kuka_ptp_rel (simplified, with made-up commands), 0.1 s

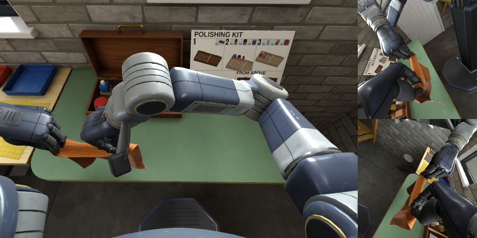R joints -6 71 -64 109 65 -85 19, 257 158 288, 0 0 -100, 6 100 0, 0, tips 15 33 123, 23 45 124, 6 43 124, -10 43 56, -22 42 51. L joints 102 74 -68 118 121 -102 -62, 256 300 288, 0 0 -100, -7 100 0, 0, tips 15 -38 125, 23 -51 125, 7 -50 126, -10 -43 56, -22 -42 51. Torso joints 631. Base. Head 0 59. Camera 100 2 677, 52 0 -86, 0 -100 0

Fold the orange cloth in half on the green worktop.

L: GRIP(0.3)
